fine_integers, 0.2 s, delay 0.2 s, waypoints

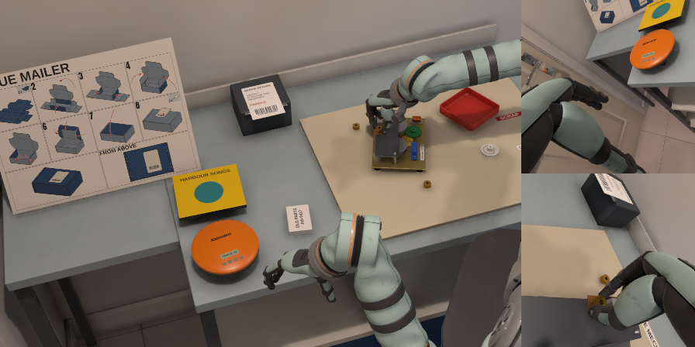R 426 -440 67, 0 0 -100, 92 -38 -1, 3, tips 13 28 104, 13 50 105, 5 37 60. L 392 103 193, 0 0 -100, -100 0 0, 81, tips 13 10 103, 18 -89 104, 3 -89 105. Base. Camera 83 775 1222, 33 -62 -71, -92 -39 -8
42601,-44021,6711,-26099,-17399,38,329,1341,2755,10412,1335,5024,10513,513,3664,6042,39183,10250,19339,22206,-22217,-40,8060,1277,1032,10332,1780,-8901,10427,344,-8949,10526,0,0,0

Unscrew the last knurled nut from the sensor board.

42447,-43956,6683,-18995,-24886,63,0,1401,3753,10061,1460,3807,10126,515,3667,5620,39171,10273,19345,22209,-22219,-16,8060,1277,1031,10332,1780,-8901,10427,344,-8949,10526,12,3,5
